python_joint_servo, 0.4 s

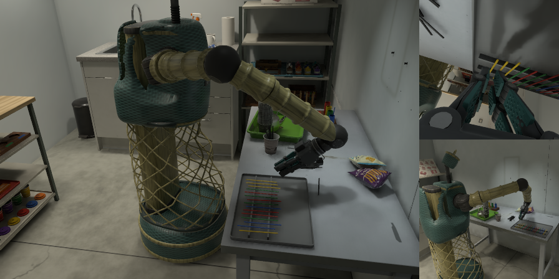R joints 110 37 37 85 -49 -100 15, 663 -368 80, -75 -14 -65, 21 -98 -3, 11. Torso joints 592. Base. Camera 874 -1502 778, -37 82 -45, 92 39 -4
arm.servo_j([1.919, 0.639, 0.642, 1.478, -0.859, -1.745, 0.260])
arm.gripper.move(0.011)
torso.move(0.592)
base.move(0.000, 0.000, 0.000)

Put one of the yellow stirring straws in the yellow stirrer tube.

arm.servo_j([1.889, 0.613, 0.616, 1.433, -0.829, -1.808, 0.266])
